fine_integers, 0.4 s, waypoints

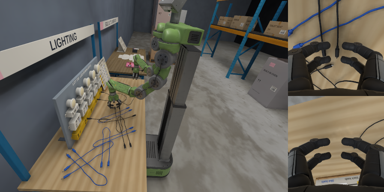R 271 -485 919, 0 0 -100, 18 98 0, 22, tips 18 -19 131, 18 19 131, -18 19 131, -18 -20 131. L 438 -27 819, -11 -2 -99, 97 22 -11, 23, tips 19 19 131, 18 -19 131, -18 -19 131, -18 19 131. Base. Camera 239 1014 1636, -5 -84 -54, -100 0 10
27121,-48511,91853,2811,31274,48,2245,1839,-1920,13081,1842,1925,13070,-1842,1888,13086,-1842,-1961,13069,43844,-2714,81927,-19108,-23989,1367,2256,1852,1918,13071,1842,-1938,13072,-1842,-1911,13069,-1842,1893,13090,0,0,0

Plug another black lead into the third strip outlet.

27138,-48519,91841,2812,31269,45,2234,1839,-1951,13060,1842,1944,13071,-1842,1950,13081,-1842,-1949,13085,43817,-2718,77839,-19103,-23990,1367,2315,1851,1985,13087,1842,-1993,13090,-1842,-1915,13118,-1842,1946,13117,-4,0,1
